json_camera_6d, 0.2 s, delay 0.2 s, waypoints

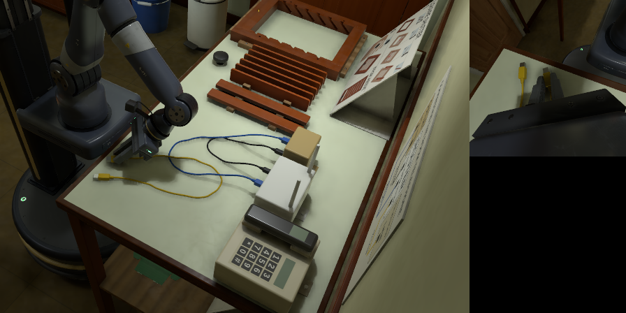R -303 -2 1161, -78 50 38, -19 -76 63, 14. Base. Camera 923, 10 -65 -75
{"arm": {"position": [-0.303, -0.002, 1.161], "rotation": [-0.601, -0.417, -0.682, -0.186, -0.757, 0.627], "gripper": 0.014}, "base": [0.000, 0.000, 0.000]}

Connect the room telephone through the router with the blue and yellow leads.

{"arm": {"position": [-0.280, -0.013, 1.134], "rotation": [-0.577, -0.315, -0.754, -0.365, -0.726, 0.583], "gripper": 0.000}, "base": [0.000, 0.000, 0.000]}
